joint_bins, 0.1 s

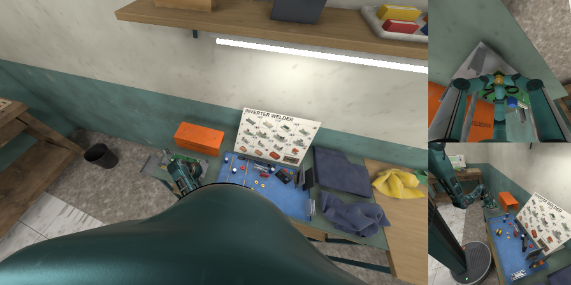R joints -44 2 96 -34 -104 -56, 375 195 42, 25 20 -95, -17 97 16, 13, tips 0 -20 152, 14 8 152, -7 4 149. Torso joints 791. Base. Camera 98 14 852, 53 10 -84, 19 -98 0

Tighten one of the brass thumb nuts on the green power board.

131 126 131 130 139 112 29 128 129 128 127 128 129 129 128 129 128 128 128 128
